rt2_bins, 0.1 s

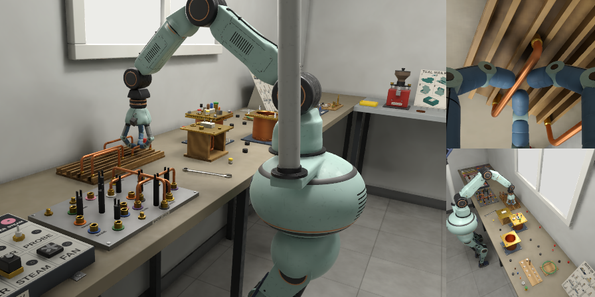R 549 21 892, -1 0 -100, 100 0 -1, 15, tips 0 -15 133, 14 8 133, -14 8 133. Base. Camera -363 1100 1306, 45 -85 -28, -88 -48 5

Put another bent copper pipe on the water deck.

0 128 128 128 128 128 128 240 128 128 128 127 127 128 129 127 128 128 128 128
